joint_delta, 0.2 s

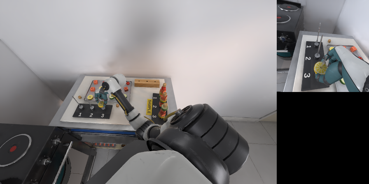R joints 17 3 105 32 -90 -2, 495 -130 112, -13 37 -92, 94 33 0, 24, tips 15 18 124, 15 70 126, 7 44 67, -10 41 59, -21 40 53. Torso joints 451. Base. Head -43 50. Camera 48 -55 689, 47 -43 -77, -68 -73 0

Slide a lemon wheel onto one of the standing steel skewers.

R481498460499552468485t501506499i501494499m500500500r500500500l500500500 B500500500
